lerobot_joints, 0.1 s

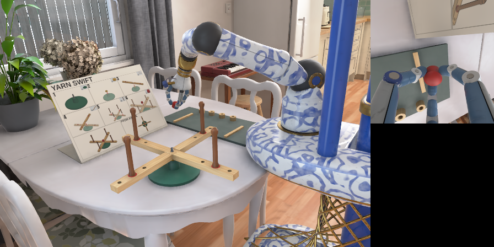R joints 130 -64 102 103 85 60 -13, 616 7 87, 36 1 -93, 70 -66 26, 26, tips 0 -19 146, 19 11 146, -19 11 146. Torso joints 461. Base. Camera -236 958 499, 60 -71 -37, -78 -63 -6
{"j1.pos": 130.4, "j2.pos": -64.2, "j3.pos": 102.5, "j4.pos": 102.9, "j5.pos": 85.2, "j6.pos": 60.4, "j7.pos": -13.3, "grip.pos": 18, "thumb_x.pos": 0.0, "thumb_y.pos": -19.4, "thumb_z.pos": 146.4, "index_x.pos": 18.8, "index_y.pos": 10.9, "index_z.pos": 146.5, "middle_x.pos": -19.1, "middle_y.pos": 11.0, "middle_z.pos": 146.3, "t1.pos": 461.1, "forward.pos": 0.0, "left.pos": 0.0, "turn_left.pos": 0.0}

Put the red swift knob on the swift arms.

{"j1.pos": 122.6, "j2.pos": -61.6, "j3.pos": 101.0, "j4.pos": 107.4, "j5.pos": 83.4, "j6.pos": 59.9, "j7.pos": -17.1, "grip.pos": 8, "thumb_x.pos": 0.0, "thumb_y.pos": -7.7, "thumb_z.pos": 141.3, "index_x.pos": 2.3, "index_y.pos": 1.4, "index_z.pos": 138.0, "middle_x.pos": -3.6, "middle_y.pos": 2.0, "middle_z.pos": 138.8, "t1.pos": 461.0, "forward.pos": -0.1, "left.pos": 0.1, "turn_left.pos": 0.0}
